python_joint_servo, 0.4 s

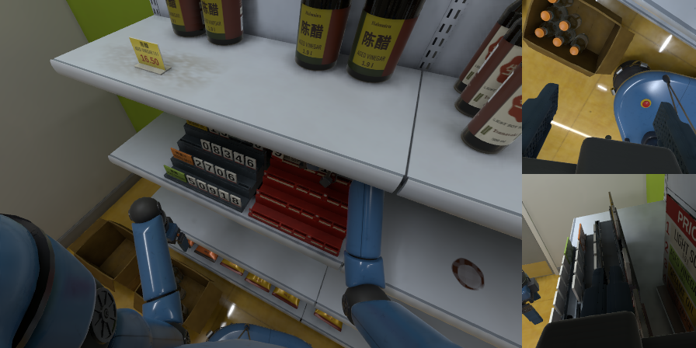R joints -10 23 109 62 -81 -43, 569 68 1113, 27 93 -23, 96 -28 0, 4. L joints 32 -5 115 0 -110 -28, 349 386 786, 0 -1 -100, 7 -100 1, 94. Torso joints 636. Base. Head 13 51. Camera 105 17 1556, 62 14 -77, 22 -98 0
right.servo_j([-0.174, 0.399, 1.905, 1.087, -1.408, -0.744])
right.gripper.move(0.004)
left.servo_j([0.567, -0.081, 2.001, 0.006, -1.921, -0.497])
left.gripper.move(0.094)
torso.move(0.636)
base.move(0.000, 0.000, 0.000)
head.move(0.221, 0.886)

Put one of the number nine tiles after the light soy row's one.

right.servo_j([0.046, 0.335, 2.017, 1.227, -1.603, -0.762])
right.gripper.move(0.000)
left.servo_j([0.566, -0.081, 2.001, 0.005, -1.921, -0.496])
